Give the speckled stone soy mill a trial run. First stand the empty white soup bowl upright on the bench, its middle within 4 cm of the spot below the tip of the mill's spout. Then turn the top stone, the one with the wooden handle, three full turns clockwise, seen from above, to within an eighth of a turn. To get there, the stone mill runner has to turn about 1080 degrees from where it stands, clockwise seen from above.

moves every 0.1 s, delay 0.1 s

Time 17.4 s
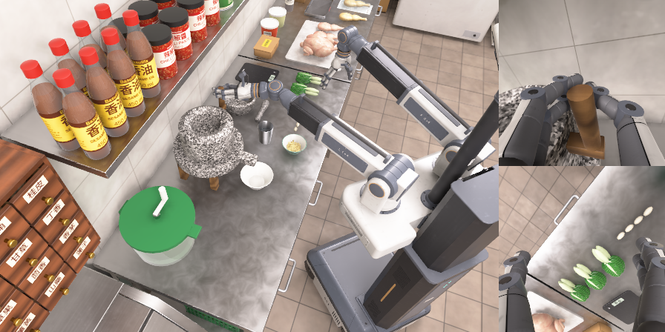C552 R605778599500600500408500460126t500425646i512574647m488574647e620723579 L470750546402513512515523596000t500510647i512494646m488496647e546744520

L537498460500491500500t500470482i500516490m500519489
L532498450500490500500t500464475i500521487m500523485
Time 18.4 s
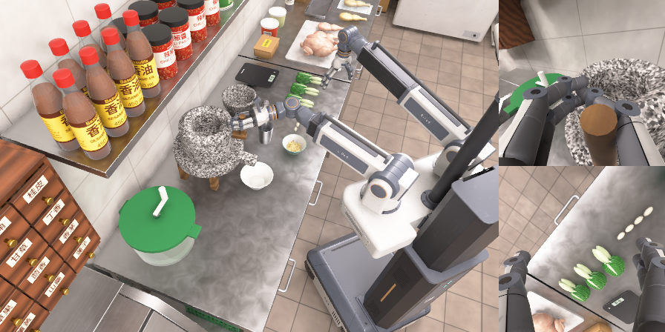C552 R605778599500600500408500460126t500425646i512574647m488574647e620723579 L483750498404512476479523595000t500501643i512500642m488503643e561744496

L468499449500491500500t500482488i500509496m500511494
L463499454500492500500t500488492i500504498m500506497
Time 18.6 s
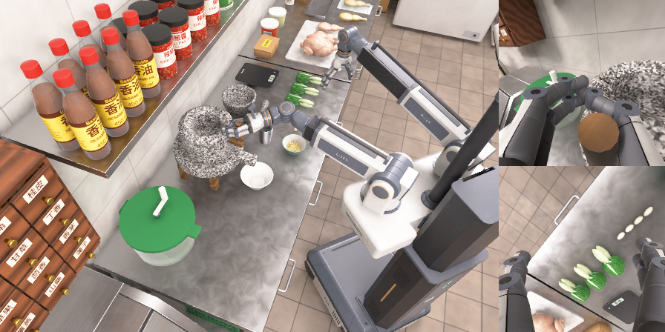C552 R605778599500600500408500460126t500425646i512574647m488574647e620723579 L476750485406512468471523593000t500501643i512500642m488503643e554744490

L458499459500494500500t500493495i500499500m500501499
L453499464t500499499i500495502m500497501
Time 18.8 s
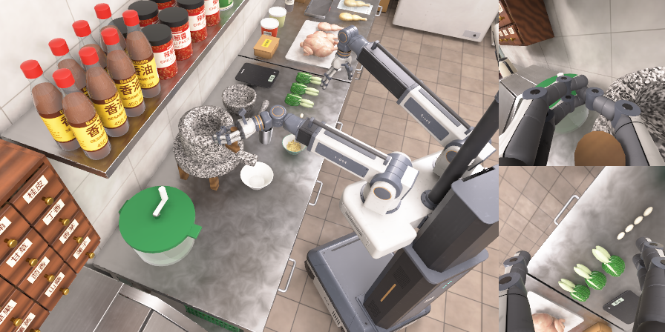C552 R605778599500600500408500460126t500425646i512574647m488574647e620723579 L468750477408513463466523591000t500502643i512498643m488502644e545744486

L448499472500499500500t500503500i500493503m500494502
L442501483500500500500
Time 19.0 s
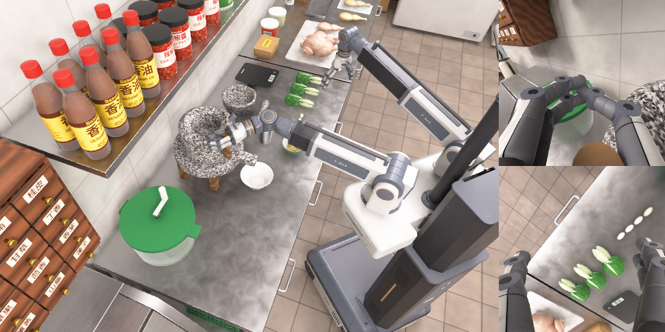C552 R605778599499600500408500460126t500425646i512574647m488574647e620723579 L461749472408512463467523591000t500502643i512497643m488501644e541744484

L440501494500502500500t500503500m500495502
L441500502500504500500m500495502
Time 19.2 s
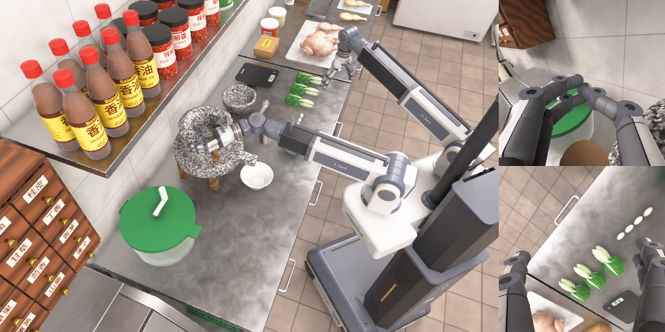C552 R605778599500600500408500460126t500425646i512574647m488574647e620723579 L449750470408512464467523592000t500504643i512493645m488500644e531744482

L444499510500507500500m500494502
L447499518500508500500t500502500i500501500
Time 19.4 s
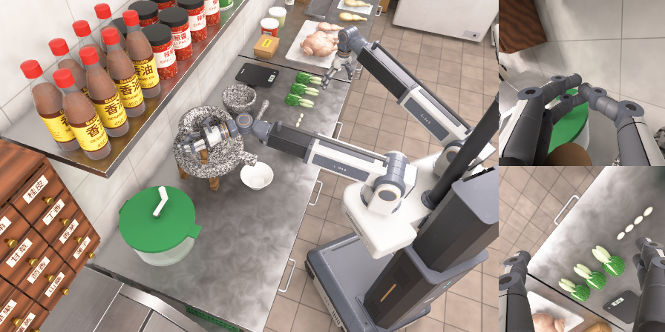C552 R605778599500600500408500460126t500425646i512574647m488574647e620723579 L438750471406513467470523593000t500504643i512492646m488500644e521744481

L450499526500510500500m500494503
L455499536500511500500t500503501
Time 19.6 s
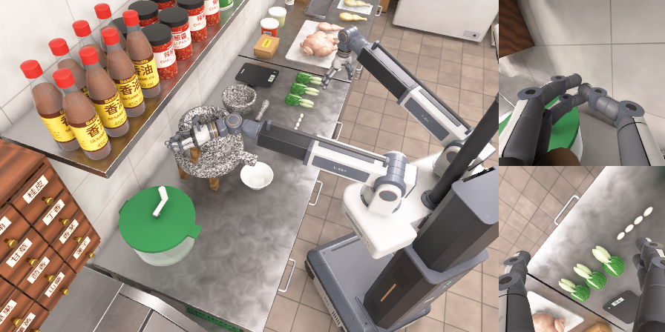C552 R605778599500600500408500460126t500425646i512574647m488574647e620723579 L425750476404513475478523595000t500504642i512492646m488500644e507744483

L462499544500511500500m500494503
L469499551500512500500t500503501
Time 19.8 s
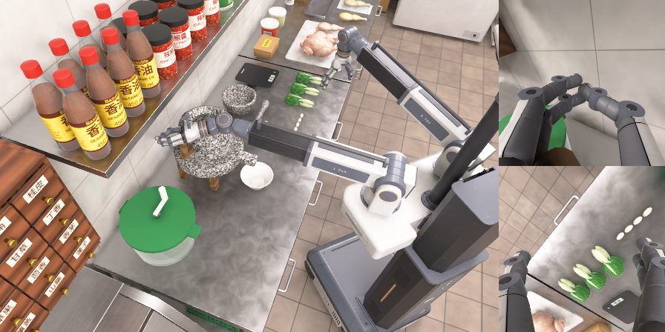C552 R605778598500600500408500460126t500425646i512574647m488574647e620723579 L416750483402513483487523596000t500506643i512492646m488496646e500744485

L477499557500511501500
R501500501 L485498560500510501500t500489494i500509496m500510495
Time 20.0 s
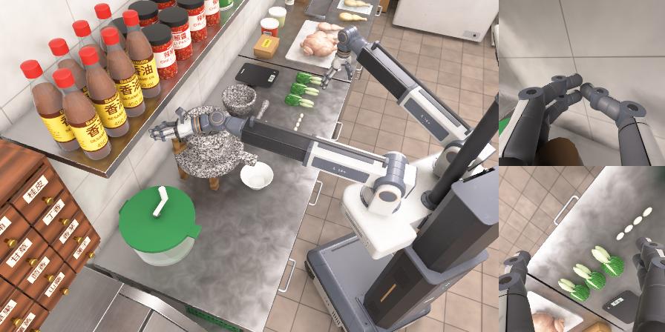C552 R605778599500600500408500460126t500425646i512574647m488574647e620723579 L412750491401513490494523597000t500507643i512493646m488493647e497744487

R501499500 L493498561500510500500t500477486i500519491m500521489
L500498561500510500500t500472481i500522487m500526485
